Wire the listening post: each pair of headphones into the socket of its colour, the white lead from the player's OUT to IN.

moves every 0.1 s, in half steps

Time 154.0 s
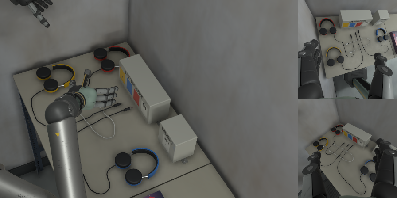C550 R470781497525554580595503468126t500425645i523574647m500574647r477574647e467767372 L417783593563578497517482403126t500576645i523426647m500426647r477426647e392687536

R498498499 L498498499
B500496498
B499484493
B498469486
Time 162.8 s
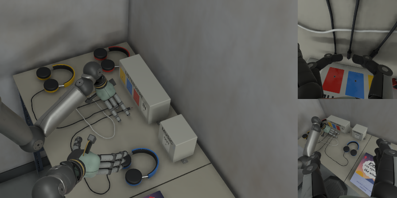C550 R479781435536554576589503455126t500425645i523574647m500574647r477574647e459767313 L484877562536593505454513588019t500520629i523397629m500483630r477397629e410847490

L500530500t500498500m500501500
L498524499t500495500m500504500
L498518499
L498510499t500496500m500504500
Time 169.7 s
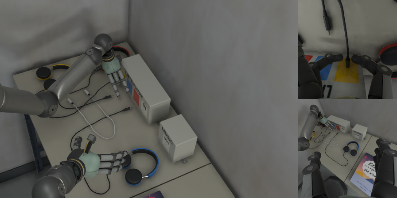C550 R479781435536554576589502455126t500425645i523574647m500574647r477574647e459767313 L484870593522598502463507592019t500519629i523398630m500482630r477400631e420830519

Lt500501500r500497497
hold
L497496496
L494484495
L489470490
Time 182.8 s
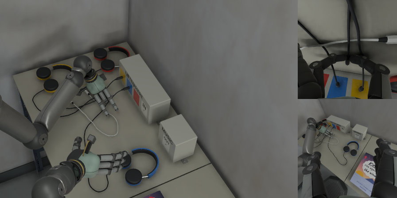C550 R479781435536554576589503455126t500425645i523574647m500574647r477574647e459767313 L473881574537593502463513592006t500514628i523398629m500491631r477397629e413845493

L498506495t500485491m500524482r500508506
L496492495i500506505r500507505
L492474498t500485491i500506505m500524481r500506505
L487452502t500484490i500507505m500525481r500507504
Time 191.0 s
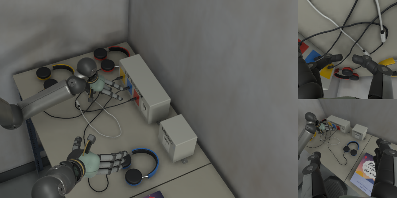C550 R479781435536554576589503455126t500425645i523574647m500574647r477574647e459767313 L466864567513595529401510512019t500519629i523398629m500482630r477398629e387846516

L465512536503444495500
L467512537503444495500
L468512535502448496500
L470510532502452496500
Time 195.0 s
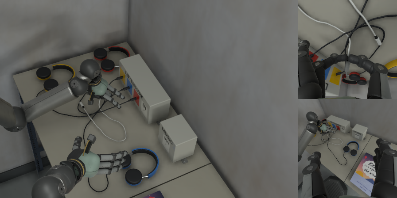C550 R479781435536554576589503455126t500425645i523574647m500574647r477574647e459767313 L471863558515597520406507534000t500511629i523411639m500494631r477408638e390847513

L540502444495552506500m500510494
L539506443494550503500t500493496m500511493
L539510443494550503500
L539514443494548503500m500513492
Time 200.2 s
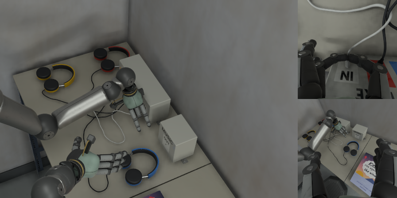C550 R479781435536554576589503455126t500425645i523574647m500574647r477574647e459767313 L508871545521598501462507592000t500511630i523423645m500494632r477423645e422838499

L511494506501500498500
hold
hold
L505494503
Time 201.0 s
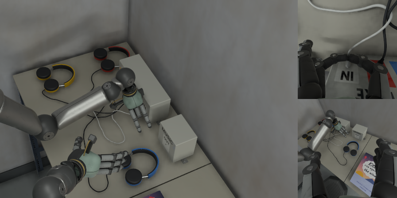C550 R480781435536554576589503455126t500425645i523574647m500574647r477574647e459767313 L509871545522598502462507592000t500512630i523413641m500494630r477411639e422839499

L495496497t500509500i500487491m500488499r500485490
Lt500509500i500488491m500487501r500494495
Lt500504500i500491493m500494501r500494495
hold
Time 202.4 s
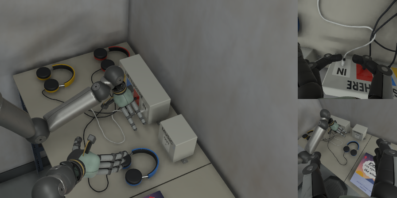C550 R479781435536554576589503455126t500425645i523574647m500574647r477574647e459767313 L499864543523597504449508586020t500520629i523398630m500482630r477402633e414843498

L446496504497444496500
L445500505496442495500e444516529
L445500505497444494500
L445500505498444495500r500496496
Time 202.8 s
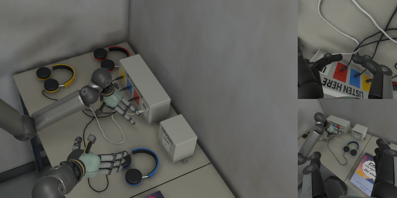C550 R479781435536554576589503455126t500425645i523574647m500574647r477574647e459767313 L486864544524596514416513552020t500520629i523398630m500482630r477402633e401847504

L446500508497442496500
L452500511496442495500
L454504514496444495500
L459506517497444494500r500496496
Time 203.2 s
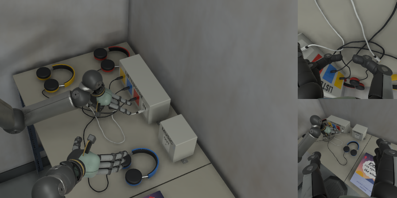C550 R479781435536554576589503455126t500425645i523574647m500574647r477574647e459767313 L477864546520596520403517517020t500520629i523398630m500482630r477403634e390847512

L462506521497442494500
L465506524497442496500
L465508524497442496500
L465508524497442494500
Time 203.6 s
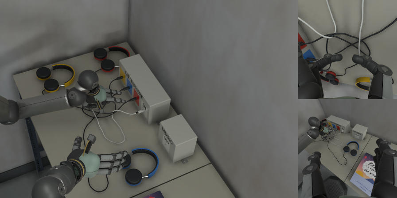C550 R479781435536554576589503455126t500425645i523574647m500574647r477574647e459767313 L469866551514595526406521474020t500520629i523398630m500482630r477403634e383844520

L465508524497444494500r500496497e483480536
L466506525497444496500
L466506525497444496500
L470506523498448495500r500496496
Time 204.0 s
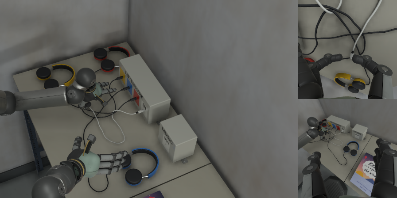C550 R479781435536554576589503455126t500425645i523574647m500574647r477574647e459767313 L461868558505596529430524433020t500520629i523398630m500482630r477401632e380840528

L473506517497458496500
L480504512499468497500r500496497
L487502507499480497500
L492498503500492500500
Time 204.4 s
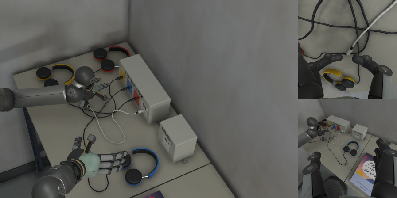C550 R479781435536554576589503455126t500425645i523574647m500574647r477574647e459767313 L458869560501596528445524420020t500520629i523398630m500482630r477398630e378838530

Lr500499499
L498498499500500500500
hold
L499508497499504502500
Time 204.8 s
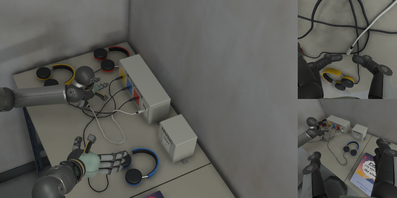C550 R479781435536554576589503455126t500425645i523574647m500574647r477574647e459767313 L458869560501596528445524420020t500520629i523398630m500482630r477398629e378838530

L499524497497508505500
L498536499496510507500
L498536499495510504500
L498530499t500496500m500503500
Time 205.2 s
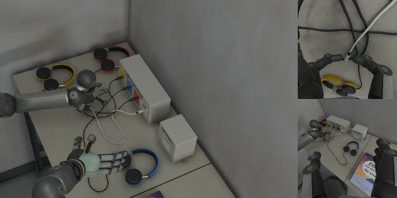C550 R479781435536554576589503455126t500425645i523574647m500574647r477574647e459767313 L458877560499597525439519423020t500520629i523398630m500482630r477398629e379841526

L498526499500502500500t500495500m500505500
L498518499t500495500m500505500
Lt500496500m500505500
L498500499t500497500m500505500
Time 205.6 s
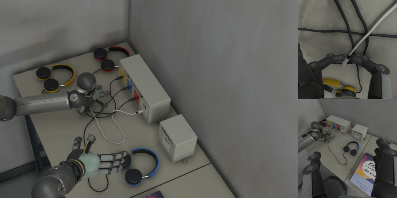C550 R479781435536554576589503455126t500425645i523574647m500574647r477574647e459767313 L458880560499597525439519423009t500515629i523398629m500488631r477398629e379843523

Lt500497500m500505500
Lt500497500m500505500
Lt500496500m500501500
Lt500496497i500502502m500509495r500502502
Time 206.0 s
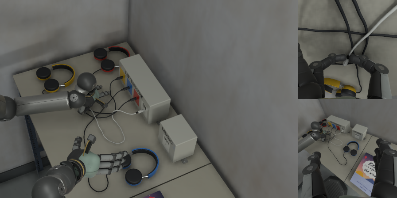C550 R479781435536554576589503455126t500425645i523574647m500574647r477574647e459767313 L458880560499597525439519423004t500512629i523398629m500490631r477398629e379843523

Lt500490493i500506505m500518488r500506505
Lt500489492m500520486
Lt500488492i500506505m500520486r500506505
Lt500487492i500506505m500520486r500506505
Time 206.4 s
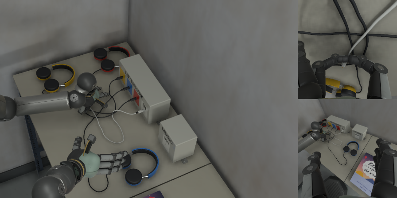C550 R479781435536554576589503455126t500425645i523574647m500574647r477574647e459767313 L458880560499597525439519423000t500509627i523404634m500497627r477404634e379843523

Li500507505m500517489r500506505
Lt500489494
Lt500494496i500500499m500509493r500500499
Lt500503500i500491493m500496500r500493494
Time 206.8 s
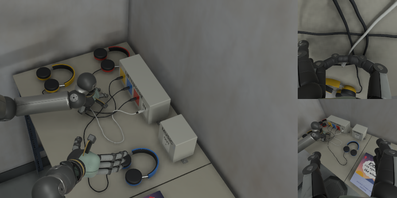C550 R479781435536554576589503455126t500425645i523574647m500574647r477574647e459767313 L458880560499597525439519423000t500509627i523409638m500497628r477409638e379843523

Lt500508502i500488491m500488502r500490492
Lt500508502m500488503r500490492
Li500495496
Lt500505501
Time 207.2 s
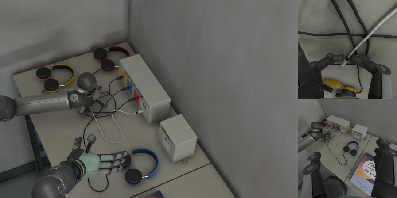C550 R479781435536554576589503455126t500425645i523574647m500574647r477574647e459767313 L458880560499597525439519423012t500516628i523398629m500485630r477398630e379843523

Lt500504501
Lt500504501
hold
hold
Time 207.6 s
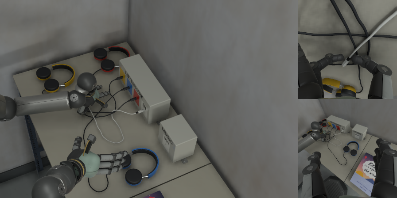C550 R479781435536554576589503455126t500425645i523574647m500574647r477574647e459767313 L458880560499597525439519423016t500518628i523398629m500485631r477397629e379843523

hold
L495500502500512504500t500502502
L492504503500524509500
L490508502501520507500
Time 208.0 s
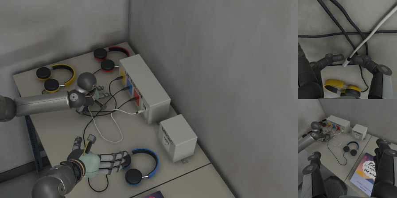C550 R479781435536554576589503455126t500425645i523574647m500574647r477574647e459767313 L457880561497597525430516430016t500518628i523397629m500485631r477397629e379843523

L493510501500510504500t500499501m500502500
L495510502501504503500t500496501m500505500
L495510502
Lt500497501m500505500
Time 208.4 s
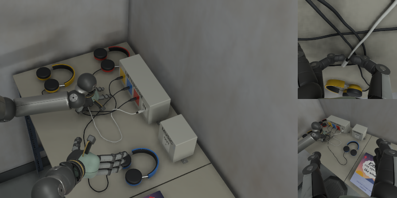C550 R479781435536554576589503455126t500425645i523574647m500574647r477574647e459767313 L456881560496597525428515432008t500514627i523397629m500489631r477397629e379843522

Lt500498502m500505500
Lt500498502m500505500
Lt500498502m500505500
Lt500501501m500503499
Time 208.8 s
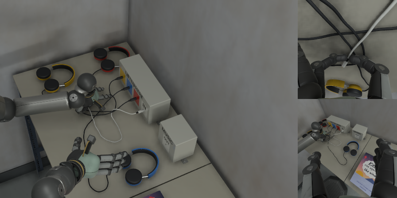C550 R479781435536554576589503455126t500425645i523574647m500574647r477574647e459768313 L456881560496597525428515432002t500512628i523397629m500493631r477397629e379843522

Lt500495498i500502502m500511493r500504503
Lt500489494i500505504m500519486r500506505
Lt500486492i500508506m500523482r500506505
Li500507505r500506505
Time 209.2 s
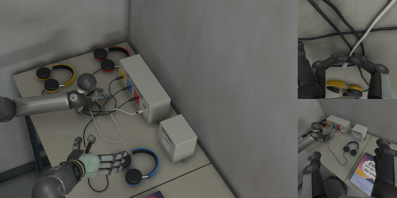C550 R479781435536554576589503455126t500425645i523574647m500574647r477574647e459768313 L456881561496597525428515432000t500511626i523402633m500496629r477402633e379843522

Lt500487493i500506505m500520485r500506505
Li500506504r500506504
L497502501t500491495i500502501m500514489r500502501
L496498498t500501500i500495496m500499497r500495496
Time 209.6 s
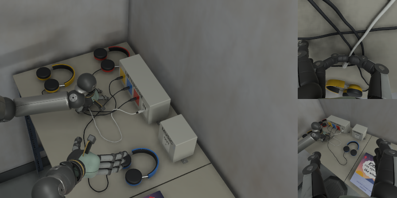C550 R479781435536554576589503455126t500425645i523574647m500574647r477574647e459768313 L456881560496597526428515432000t500511627i523409638m500496629r477409638e379843522

L496498495t500509503i500488491m500487501r500489491
Lt500511503m500485501r500490492
L496498498t500511503i500494495m500486502
Lt500510502m500493501
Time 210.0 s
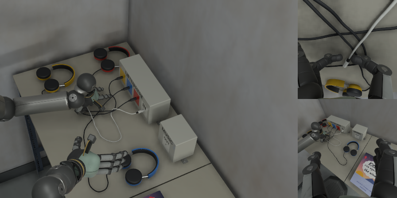C550 R479781435536554576589503455126t500425645i523574647m500574647r477574647e459767313 L456880560496597526428515432019t500518627i523398630m500481630r477398630e378843523

Lt500509502m500498500
Lt500508503m500501500
Lt500507503
hold
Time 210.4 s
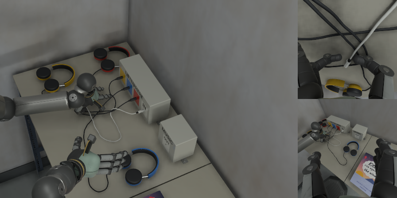C550 R479781435536554576589503455126t500425645i523574647m500574647r477574647e459767313 L456880560496597526428515432023t500521627i523398630m500481630r477398629e378843523

Lt500506503
Lt500505504
hold
L496498500500502500500
L493494501498504499500t500501502m500502500
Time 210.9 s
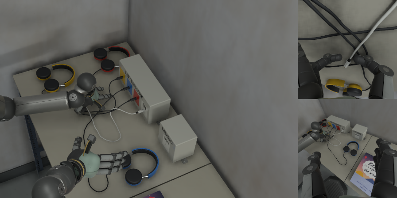C550 R479781435536554576589503455126t500425645i523574647m500574647r477574647e459767313 L456880560496597525428515432024t500523629i523398630m500481630r477398629e378843523

L487496502496512500500t500499500m500502499
L483498502492520503500t500493497i500502502m500509496r500504504
L486504502492516503500t500496499i500499499m500502500r500499500
L492510503496508500500t500497499i500500499m500503499r500501500
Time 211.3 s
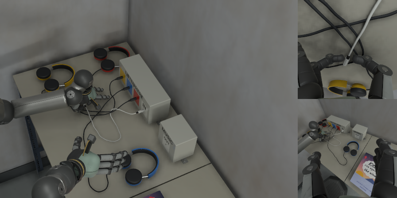C550 R479781435536554576589503455126t500425645i523574647m500574647r477574647e459767313 L453880561498598521421511440015t500519628i523399631m500487628r477399630e377845520

L496508500t500493497i500502501m500510496r500502501
L497504501t500500502i500498498m500498502r500499499
Lt500499500i500498498m500504499r500497498
Lt500503503m500493503
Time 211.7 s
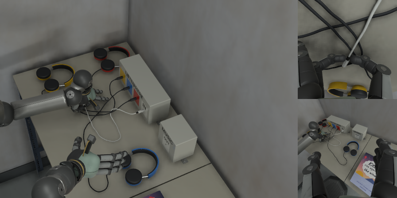C550 R479781435536554576589503455126t500425645i523574647m500574647r477574647e459767313 L453881561498598520420510441009t500515626i523402633m500489629r477401633e377846518

Lt500503504i500496496r500496496
Lt500504504i500496496m500495502
L498508499t500504504
L498512499t500500503i500495496m500502501
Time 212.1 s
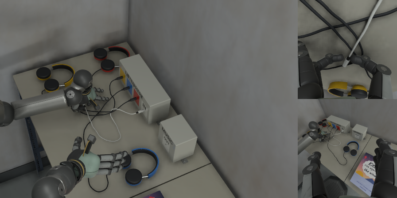C550 R479781435536554576589503455126t500425645i523574647m500574647r477574647e459767313 L453881561498598520420511441014t500516627i523402633m500484630r477398629e377846518

Lt500496502m500505500
Lt500497502
Lt500502502m500505500
Lm500505500
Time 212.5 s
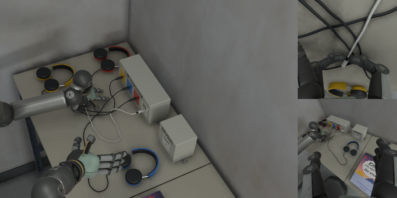C550 R479781435536554576589503455126t500425645i523574647m500574647r477574647e459768313 L453881560498598520420510441006t500513626i523399630m500489630r477397629e377846518

Lm500505500
Lm500505500
Lm500501500
Lt500496500i500501500m500509494r500503503
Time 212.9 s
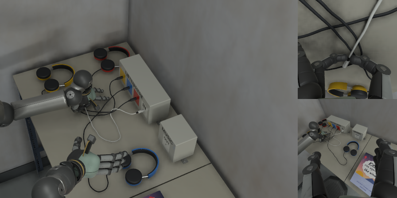C550 R479781435536554576589503455126t500425645i523574647m500574647r477574647e459768313 L453881561498598520420510441003t500514626i523398630m500493631r477397629e378846518

Lt500490497i500504503m500518487r500505504
Lt500487494i500506505m500522482r500506505
Lt500487495i500506505m500521484r500506505
Li500504503r500506505
